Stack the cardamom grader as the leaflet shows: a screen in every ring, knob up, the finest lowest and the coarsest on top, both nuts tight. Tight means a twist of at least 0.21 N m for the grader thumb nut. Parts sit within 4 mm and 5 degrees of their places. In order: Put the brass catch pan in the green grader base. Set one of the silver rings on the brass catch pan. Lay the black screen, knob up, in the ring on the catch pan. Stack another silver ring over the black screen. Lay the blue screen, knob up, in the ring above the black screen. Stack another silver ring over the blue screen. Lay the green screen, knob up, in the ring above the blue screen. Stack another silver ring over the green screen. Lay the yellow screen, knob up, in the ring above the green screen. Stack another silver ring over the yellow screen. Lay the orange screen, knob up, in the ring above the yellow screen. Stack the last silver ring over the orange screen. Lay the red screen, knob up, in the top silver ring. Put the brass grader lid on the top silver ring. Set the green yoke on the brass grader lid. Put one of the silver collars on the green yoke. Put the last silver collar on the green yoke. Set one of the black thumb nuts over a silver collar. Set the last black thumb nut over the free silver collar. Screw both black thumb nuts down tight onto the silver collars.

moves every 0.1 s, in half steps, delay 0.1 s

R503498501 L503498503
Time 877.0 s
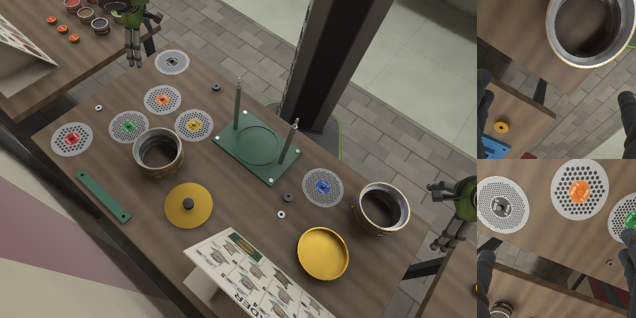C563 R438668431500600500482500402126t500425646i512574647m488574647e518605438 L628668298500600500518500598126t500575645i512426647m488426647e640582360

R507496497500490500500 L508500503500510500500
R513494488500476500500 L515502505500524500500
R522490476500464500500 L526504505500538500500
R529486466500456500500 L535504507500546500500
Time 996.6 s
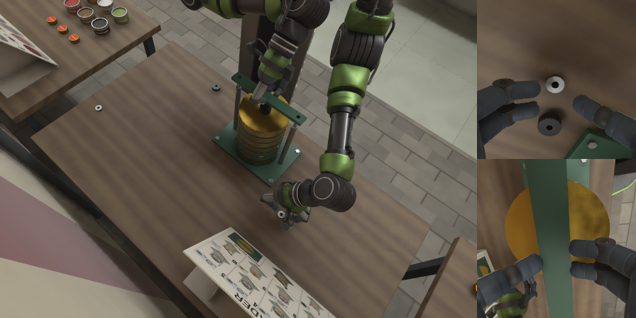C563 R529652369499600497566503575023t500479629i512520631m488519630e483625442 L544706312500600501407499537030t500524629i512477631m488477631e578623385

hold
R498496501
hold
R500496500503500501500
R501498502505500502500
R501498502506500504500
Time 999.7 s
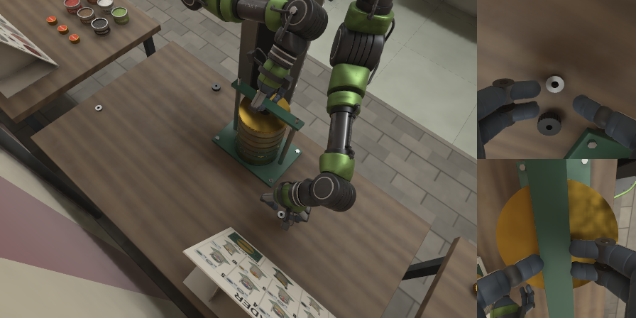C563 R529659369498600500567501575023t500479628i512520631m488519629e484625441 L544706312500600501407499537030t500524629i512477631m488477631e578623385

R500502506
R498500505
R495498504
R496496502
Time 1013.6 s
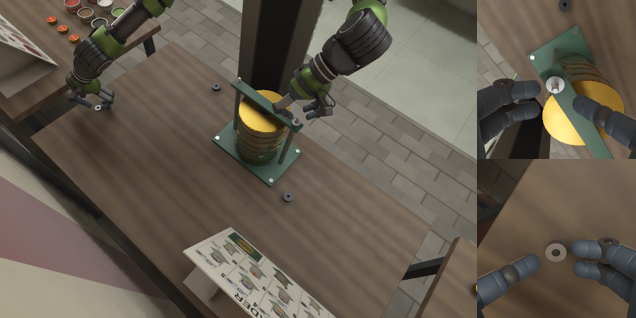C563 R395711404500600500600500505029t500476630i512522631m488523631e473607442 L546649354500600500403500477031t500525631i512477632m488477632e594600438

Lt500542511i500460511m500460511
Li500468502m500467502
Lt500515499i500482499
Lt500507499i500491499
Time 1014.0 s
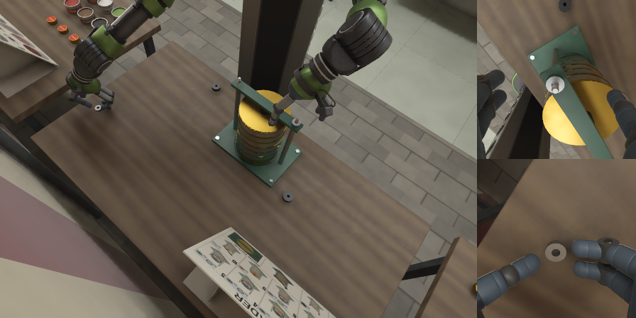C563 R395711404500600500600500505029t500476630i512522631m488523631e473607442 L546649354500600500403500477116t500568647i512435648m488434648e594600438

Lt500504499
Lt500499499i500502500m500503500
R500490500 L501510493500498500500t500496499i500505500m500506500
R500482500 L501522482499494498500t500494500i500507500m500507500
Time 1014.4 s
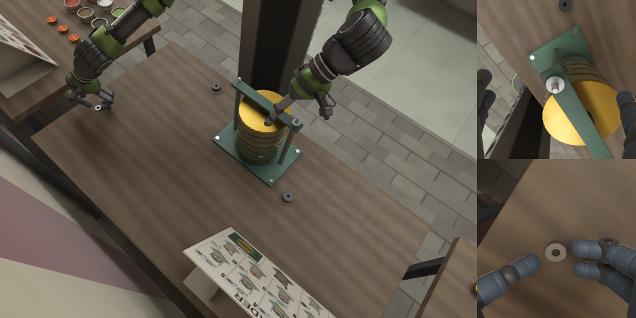C563 R395711404500600500600500505029t500476630i512522631m488523631e473607442 L546649354500600500403500477126t500573646i512427647m488429647e595600438

R500474500 L502540467499490498500t500489500i500511500m500510500
R498472501 L502554458501488497500t500493500i500511499m500507500
R498478501 L503566449501486497500t500489500i500510500
R498486501 L505576444499484498500t500494500i500504500m500507500
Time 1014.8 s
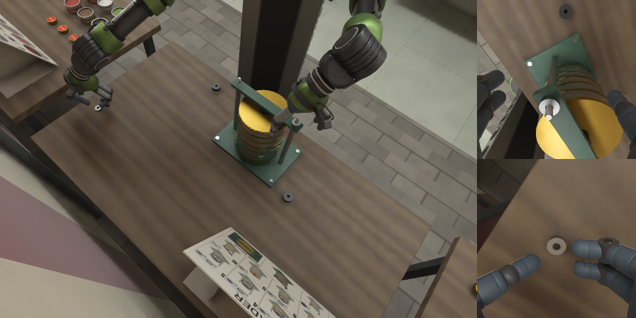C563 R394707403500600500600500506029t500476630i512522631m488523631e475607443 L546656348501600500404501472106t500563646i512440647m488439647e593602435

L507586439499482498500t500490500i500504500m500505500
L509592438500480500500t500494500i500506500m500507500
L510598440500480500500t500494500i500505500
L511600443498480501500t500498500i500502500
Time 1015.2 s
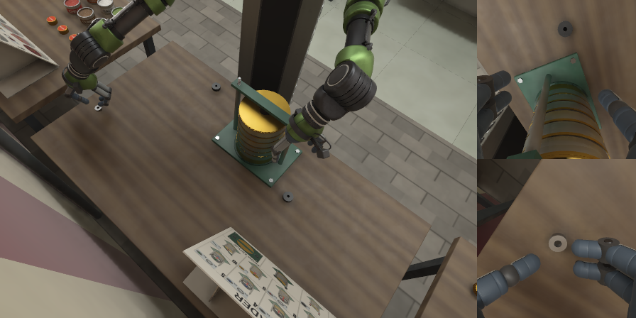C563 R394706403500600500600500505029t500476630i512522631m488523631e476607444 L547670338502600501407502462090t500553646i512446647m488446647e589604427

L510600451498482501500i500501500
L510600457496482502500t500494500i500509500m500509500
L511594463496482502500t500489500i500511500m500512500
L510588468496484502500t500489500i500511500m500512500
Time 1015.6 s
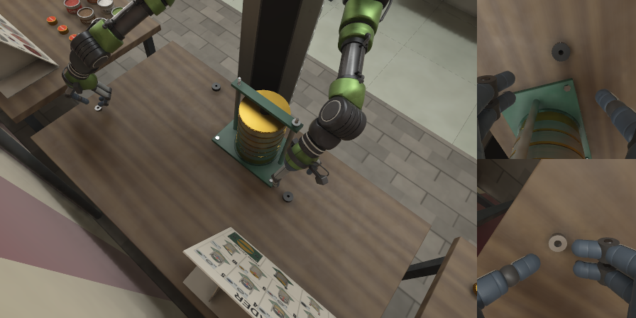C563 R394706403500600500600500505029t500476630i512522631m488523631e476607444 L548687330501600501412501453080t500549646i512452647m488452647e586606418

L509576475498486501500t500489500i500511500m500512500
L509564479498488501500t500488500i500512500m500512500
L506542489t500499500i500501500m500501500
L504522494t500496499i500503499m500503499
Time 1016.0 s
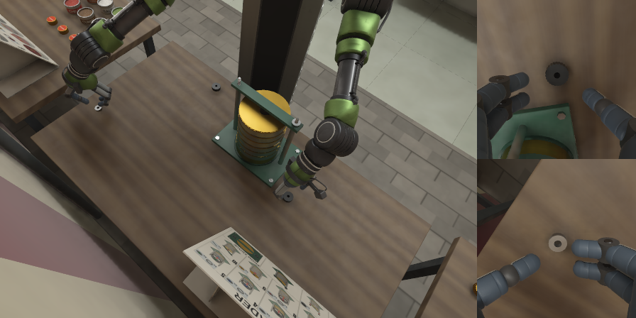C563 R394706403500600500600500505029t500476630i512522631m488523631e476607444 L550699325500600500416500446052t500535646i512465647m488466647e583607411

Lt500496500i500505500m500505500
Lt500495499i500504499m500503499
Li500502500m500502500
Lt500499500
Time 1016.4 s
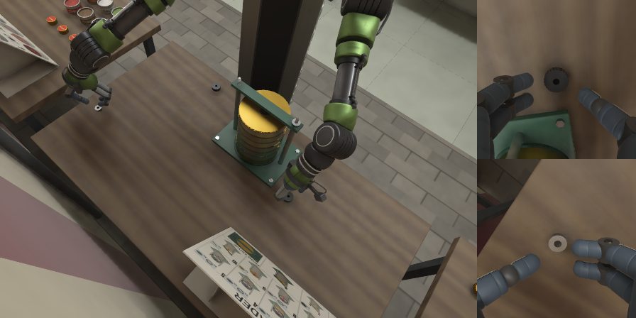C563 R394706404500600500600500505029t500476630i512522631m488523631e476607444 L550701325500600500416500445045t500531645i512468646m488469646e583607410

Lt500498500i500502500m500502500
Lt500500501i500501500m500500501
L500498500t500498500i500502500m500502500
Lt500501500m500501500
L500498500
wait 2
R503514501
R503530501501498502500
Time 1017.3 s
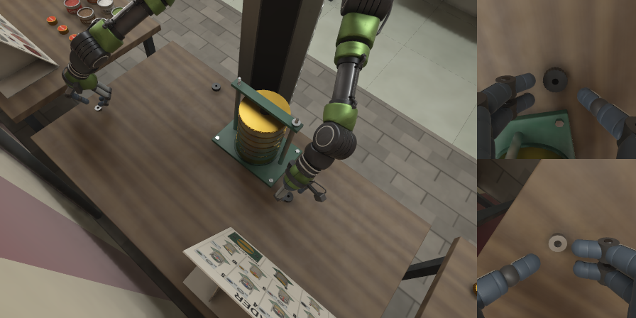C563 R394706403500600500600500505029t500476630i512522631m488523631e476607444 L550701324500600500416500445044t500531645i512470646m488470646e583607409

R501538502
R501538502
R501530502500500500500
R501522502t500505500i500496500m500496500
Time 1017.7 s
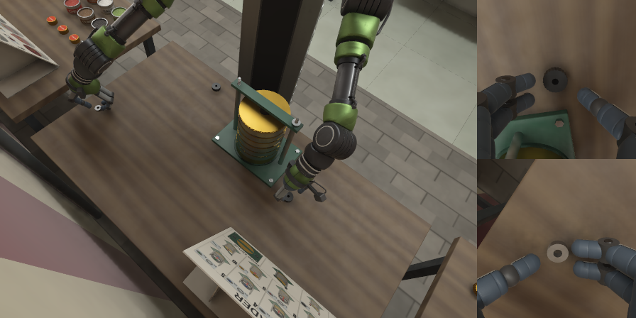C563 R394712404500600500600500506029t500476630i512522631m488523631e473607442 L550701324500600500416500445044t500531645i512470646m488470646e583607409

R500514500i500495500m500495500
Rt500505500i500495500m500495500
R503506503t500505500i500495500m500495500
Rt500505500i500495500m500495500
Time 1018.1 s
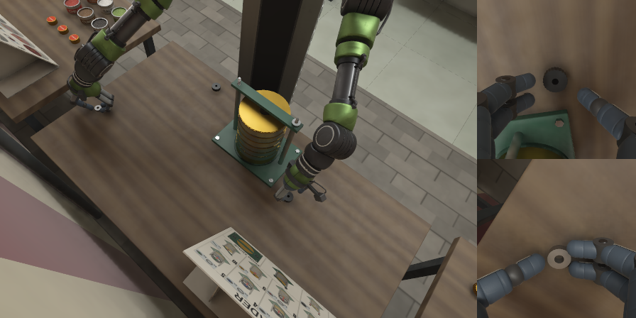C563 R394714403499600500600501506020t500481629i512517631m488518631e471606441 L550701324500600500416500445044t500531645i512470646m488470646e583607409

R505504502t500505500i500495500m500495500
Rt500499501i500500499m500495500
R505502502t500501500i500499499m500499500
Rt500501499i500498499m500500499
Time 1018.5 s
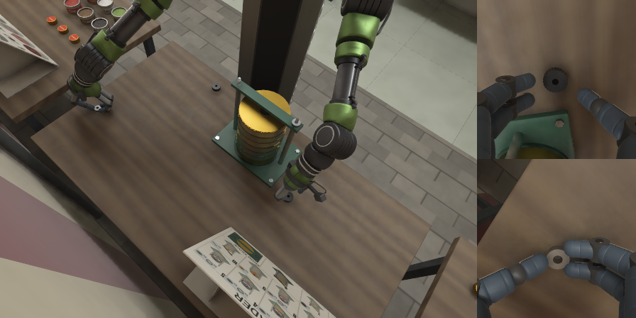C563 R394714403499600500600501506014t500483629i512515631m488514631e470606440 L550701324500600500416500445044t500531645i512470646m488470646e583607409

R503498503
R503494503
R503486503t500502500
R504476500
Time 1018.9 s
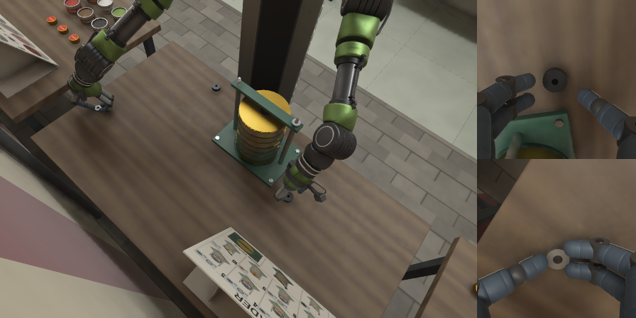C563 R394714403500600500600500506014t500483629i512515631m488514630e471607441 L550701324500600500416500445044t500531645i512470646m488470646e583607409

R520466492500498500500
R540460481500496500500
R566454471500494500500
R584450463500492500500
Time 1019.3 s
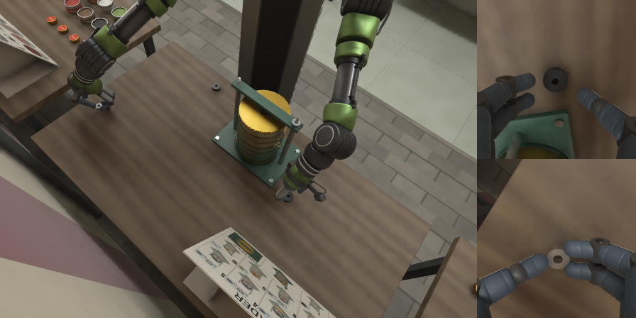C563 R398709402500600500600500507014t500484629i512515631m488514630e475607443 L550701324500600500416500445044t500531645i512470646m488470646e583607409

R601444456500488500500
R612440452500486500500
R621438452500484500500
R624438455500482500500
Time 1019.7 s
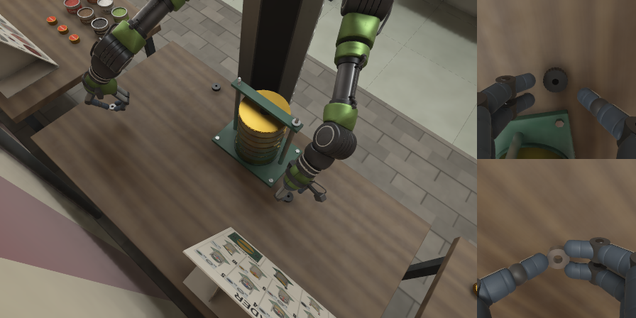C563 R414700394499600501599501514014t500484629i512515631m488514630e485607451 L550701324500600500416500445044t500531645i512470646m488470646e583607409

R628436458497478499500
R628434465497476499500
R629430471499474498500
R629428477499472498500
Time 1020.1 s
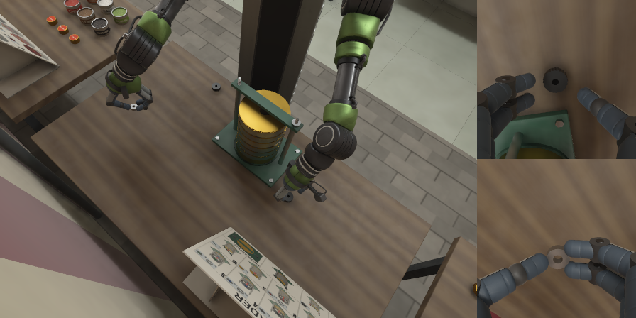C563 R435689387498600500597502526014t500484629i512515631m488514630e489605463 L550701324500600500416500445044t500531645i512470646m488470646e583607409

R629426484499468498500
R629424488499466498500
R629422492501466497500
R630422494501466497500
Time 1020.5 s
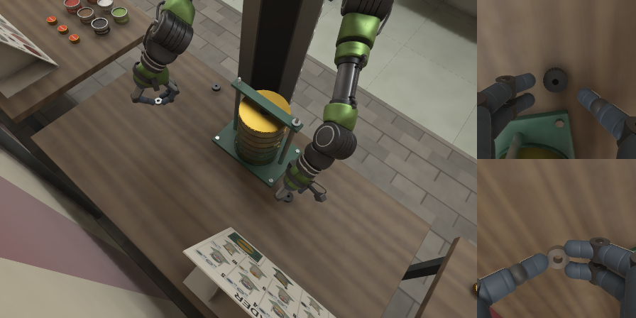C563 R456677384498600500591502542014t500484629i512515631m488514630e484602474 L550701324500600500416500445044t500531645i512470646m488470646e583607409

R628422497500466496500
R627422500501466497500
R627420500501466497500
R626420500501466497500
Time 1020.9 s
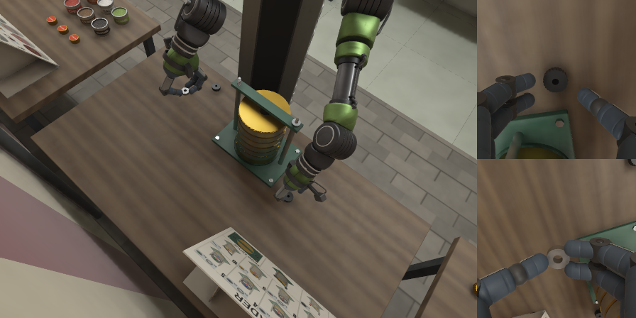C563 R477664384498600500581501559014t500484629i512515631m488514630e473601478 L550701324500600500416500445044t500531645i512470646m488470646e583607409

R622422502501468497500
R618426503501470497500
R608432505501472497500
R598438503501476497500
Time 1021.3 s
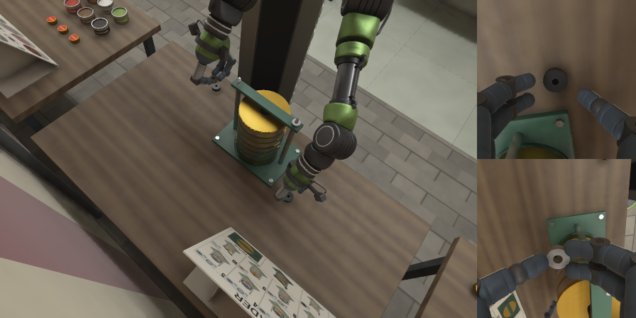C563 R496652384499600500569501572014t500484629i512515631m488514630e465602472 L550701324500600500416500445044t500531645i512470646m488470646e583607409

R583446503502480499500
R566458503502484499500
R543472504
R523486503499494498500
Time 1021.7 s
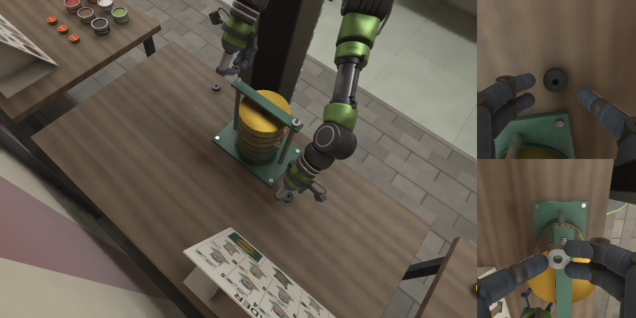C563 R509643384499600500561500579014t500484629i512515631m488514630e465604463 L550701324500600500416500445044t500531645i512470646m488470646e583607409

hold
hold
hold
R501516502 L501510502
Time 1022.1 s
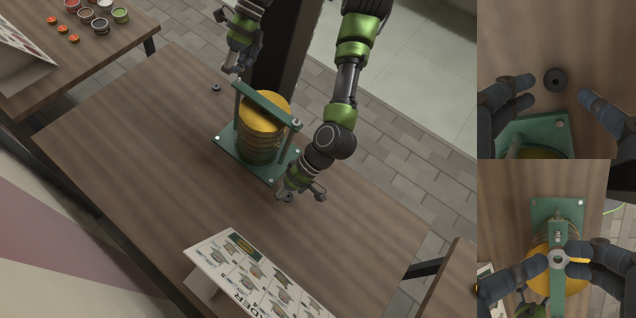C563 R511642385500600500559500580014t500484629i512515631m488514630e465605461 L550701324500600500416500445044t500531645i512470646m488470646e583607409

R501530502 L501522502
R501540502 L501534502
R501538502 L501540502
R501530502 L501536502
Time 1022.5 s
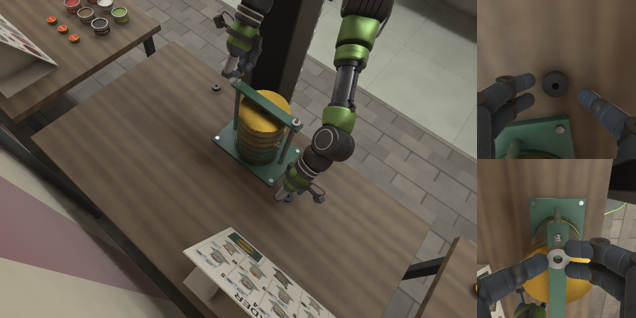C563 R511647384500600500559500580014t500484629i512515631m488514630e465604462 L550705324500600500416500445044t500531645i512470646m488470646e583607408

R501522502 L501526502t500496500i500504500m500504500
R501516502 L500516500t500495500i500505500m500505500
R501514502 Lt500495500
R501516502 L501504502t500495500i500505500m500504500
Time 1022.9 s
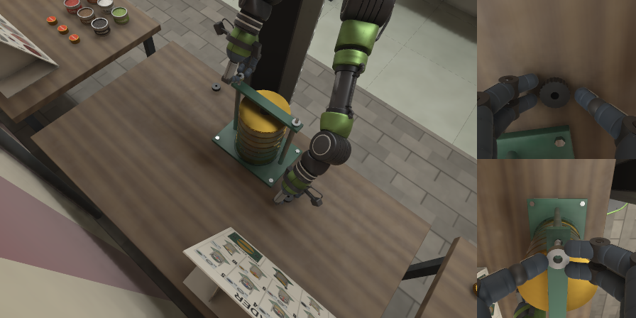C563 R511651384500600500559500580014t500484629i512515631m488514630e464604462 L550709324500600500416500445037t500527645i512474646m488473646e582607405

R499522503 Lt500495500i500505500m500504500
R499526503 Lt500495500m500504500
R501524502 Lt500495500i500505500m500504500
R501520502 L501496502t500495500i500504500m500504500
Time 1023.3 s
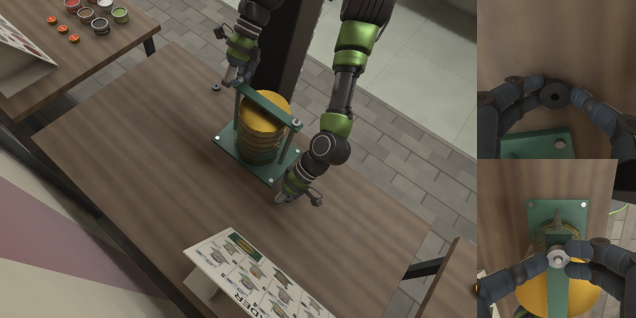C563 R511654384500600500559500580014t500484629i512516631m488514630e464604463 L550710324500600500416500445026t500521645i512479646m488478646e582607405

R501514502i500498499m500499500 L501490502t500498500i500504500m500504500
R501508502t500501500i500499500 L501482502i500501500m500501500
R501506502t500499500i500501500m500501500 L501476502t500497498i500501499m500502499
Rt500497500i500502500m500503500 L501480502m500501499
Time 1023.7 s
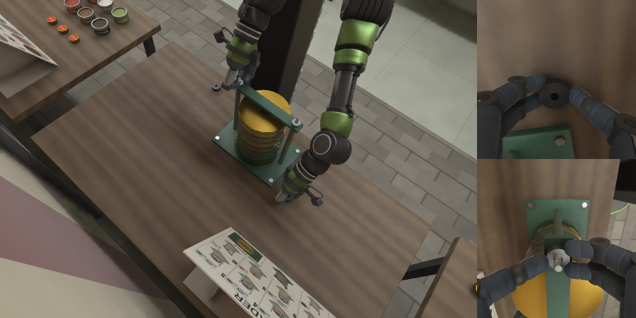C563 R511657384500600500560500580014t500484630i512516631m488514630e464604463 L550708324500600500416500445024t500520646i512481647m488479647e582607405

R501502502t500496500i500504500m500504500 L501486502t500496499i500503499m500503499
R501496502t500495500i500505500m500505500
R501490502t500495500i500508500m500506500
R501480502
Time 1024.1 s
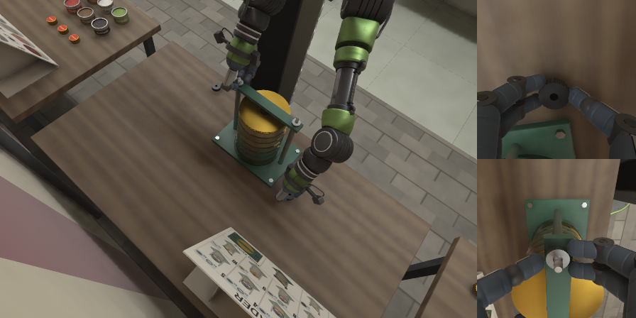C563 R511657384500600500560500580023t500479630i512519631m488519630e464604463 L550706324500600500416500445023t500519645i512480646m488479646e582607407

R499470503i500503500
R501460502i500499500
R501458502i500499500
R501468502
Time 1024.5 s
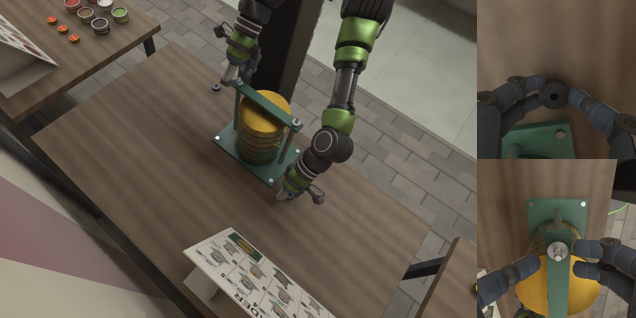C563 R511652384500600500560500580029t500477630i512523631m488522630e464604463 L550706324500600500416500445023t500519645i512481646m488479646e582607407

hold
hold
hold
hold
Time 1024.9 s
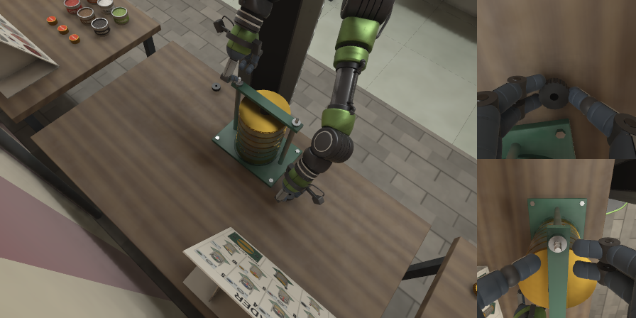C563 R511649384500600500560500580029t500477630i512523631m488522630e464604462 L550706324500600500416500445023t500519645i512481646m488479646e582607407

hold
Rt500493506i500506506m500506506
Rt500477515i500521515m500522515
Rt500460516i500539516m500540516
Rt500460510i500543509m500543509
hold
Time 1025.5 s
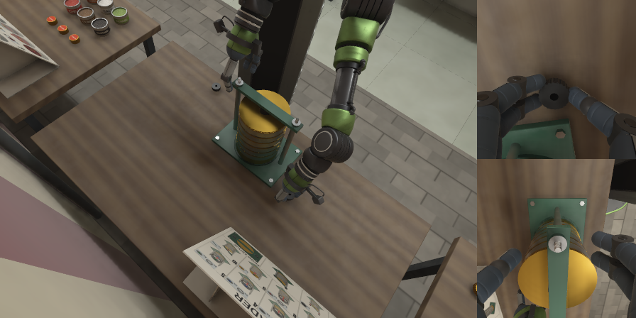C563 R511649384500600500560500580089t500446646i512552648m488552647e464604462 L550706324500600500416500445023t500519645i512481646m488479646e582607407

Rt500485498i500514498m500515498
Rm500505499
hold
R500502504t500504500i500496500m500495500 L499496503
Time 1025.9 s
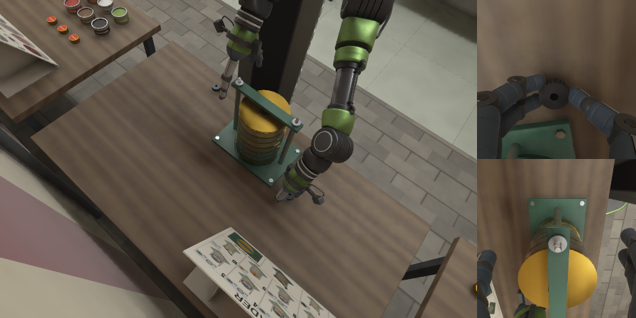C563 R511649384500600500560500580126t500425645i512573647m488574646e464604462 L550706324500600500416500445023t500519645i512481646m488479646e582607407

R495512515500504500500t500505500i500495500 L500480504
R490528528500508500500t500509500i500492500m500492500 L499460507
R483548544500512500500t500506500i500498500m500499500 L501436513
R480562556500516500500t500503501i500498501m500498501 L501416517502500499500
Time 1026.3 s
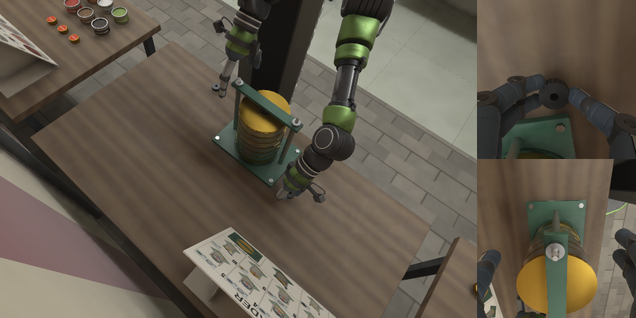C563 R510652387500600500562500579117t500433646i512566647m488566647e463604463 L550702325500600500416500445023t500519645i512481646m488479646e583607409

R476576568500518500500t500502500i500498500m500497500 L499398520
R471584577500520500500t500508500i500489500m500489500 L501386523
R467594583500522500500t500510499i500490499m500490499 L502378527501500497500
R466598585500524500500t500510499i500490499m500490499 L502372532503500497500
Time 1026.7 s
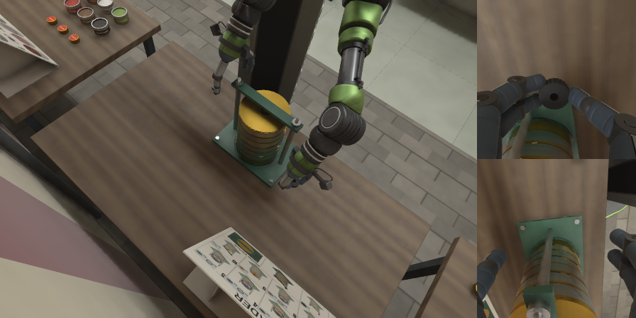C563 R506664398500600500569500572104t500439646i512560647m488560647e456602467 L550686328501600500416501445023t500519645i512481646m488479646e585606417

R467600587500524500500t500511500i500490500m500489500 L503368533
R467600587500524500500t500502500i500498500m500498500 L503368538
R466598585500524500500t500503500i500497500m500497500 L500374543
R467594583500524500500t500506500i500494500m500494500 L498380548
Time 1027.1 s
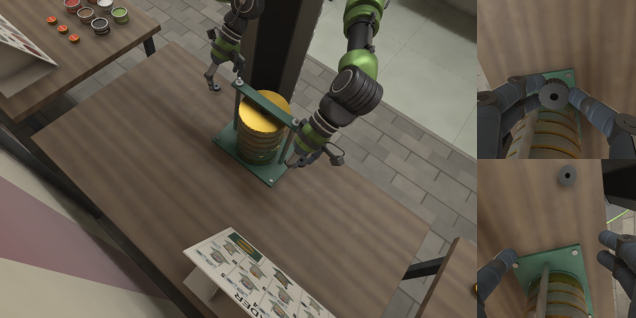C563 R501681412500600500579500562086t500448646i512551647m488551647e447599468 L550664333502600501416502445023t500519645i512481646m488479646e587605425

R469588578502522499500t500512500i500489500m500488500 L495390556500500500500
R472580570502520499500t500512500i500488500m500488500 L491402562
R479566559502516499500t500512500i500488500m500488500 L488416565499500503500
R482554546500514500500t500511500i500488500m500488500 L485428564
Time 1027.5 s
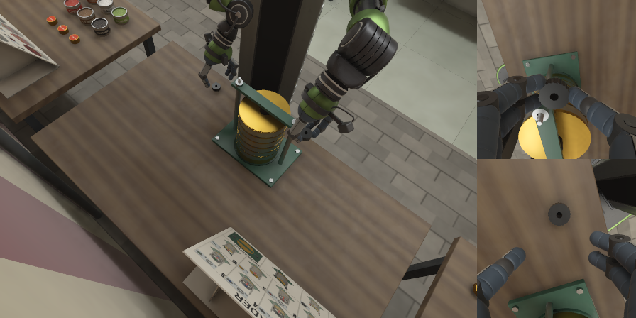C563 R496695424500600500586500552063t500460646i512541647m488540647e441598462 L549647342502600501416502445023t500519645i512481646m488479646e591603431

R489534531t500503500i500498500m500498500 L486444560499500503500
Rt500503499i500498499m500497499 L488456550499500503500
Rt500501500i500499500m500499500 L492472534
Rt500504500i500496500m500497500 L496486517
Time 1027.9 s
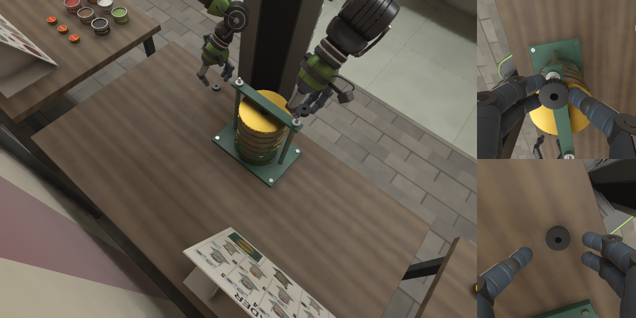C563 R494701429500600500588500548050t500467645i512534646m488533646e440598457 L547637352500600500416500445023t500519645i512481646m488479646e597600437

Rt500503500i500497500
Rt500501500i500499500m500499500
Rt500503500i500498500m500497500
Rt500500501m500498500
R502506499t500503500i500498500m500498500 L500510500
R502516499t500499500m500499500 L500530500
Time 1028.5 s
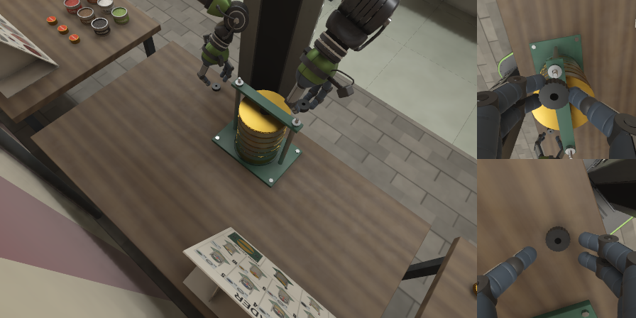C563 R494701429500600500588500548043t500471646i512531647m488530647e440598457 L546636353500600500416500445023t500519645i512481646m488479646e598600438

R502530499m500501500 L500544500
R502540499m500501500 L500546500
R501540502 L500538500
R501532502 L501528502
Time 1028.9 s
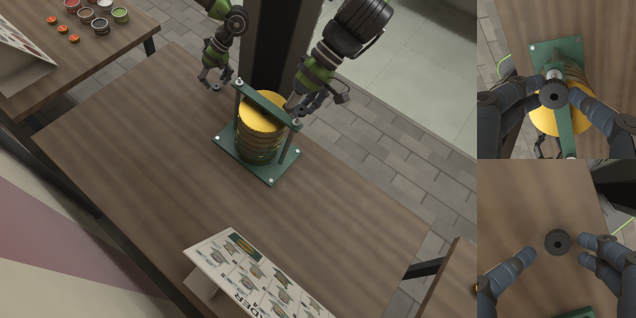C563 R494705429500600500588500548043t500470646i512530647m488530647e442599456 L546642353500600500416500445023t500519645i512481646m488479646e598599439

R501520502t500505500i500495500m500495500 L501520502
R500512500 L500516500
Rt500505500i500495500m500495500 L500514500
R500504500t500505500i500495500m500495500 L502514499
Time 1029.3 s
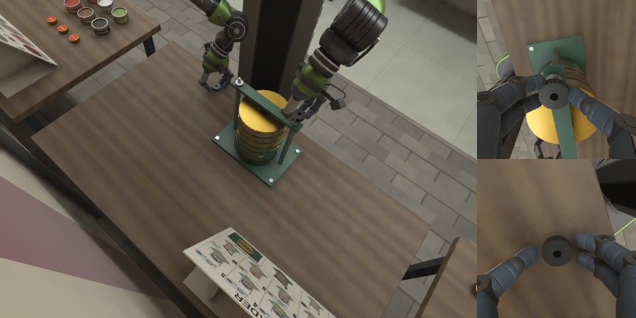C563 R494709429500600500588500548037t500473646i512527647m488527647e445600455 L546646353500600500416500445023t500519645i512481646m488479646e599599440

Rt500505500i500495500m500495500 L503514501
Rt500505500i500495500m500495500 L501512502
R502498499t500505500i500495500m500495500 L500508500
R502494499t500501500i500495500m500495500 L500504500
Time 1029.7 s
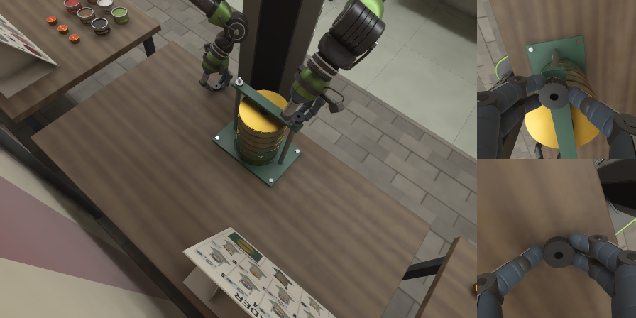C563 R494710429500600500588500548026t500479646i512521647m488521647e445600455 L546649353500600500416500445023t500519645i512481646m488479646e599599440

R500486500t500503499i500499500m500499500
R499478503i500499499m500499499
R501464497500496500500t500504498
R505448487500488500500t500503499
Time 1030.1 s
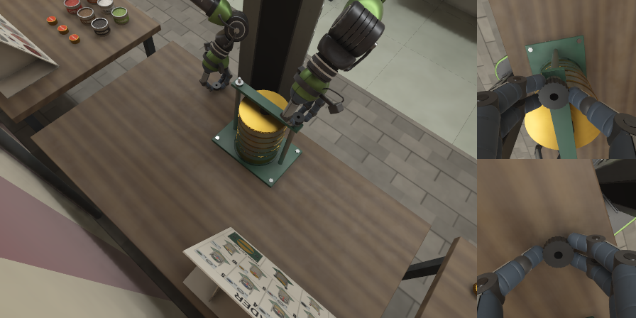C563 R494708429500600500588500548024t500479646i512520647m488520647e444600456 L546649353500600500416500445023t500519645i512480646m488479646e599599440

R508430473500476500500
R513416462500466500500
R513404453500458500500
R518394445500454500500
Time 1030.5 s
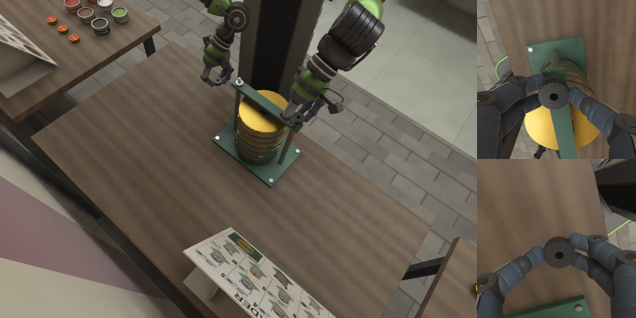C563 R495698425500600500582500557024t500480645i512521647m488521647e440597459 L546649353500600500416500445023t500519645i512480646m488479646e599599440

R520386438498452501500
R522380433498450501500
R523378430498450501500
R524376427498450501500
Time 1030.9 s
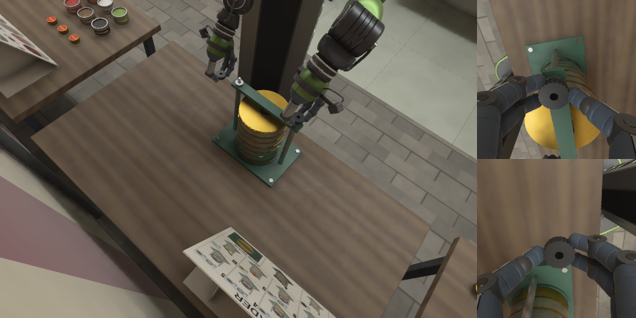C563 R498680416500600501564499577024t500480645i512521647m488521647e439595468 L546649353500600500416500445023t500519645i512480646m488479646e599599440

R525378425498450501500
R526382422498450501500
R529388423498450501500
R529396423498448501500
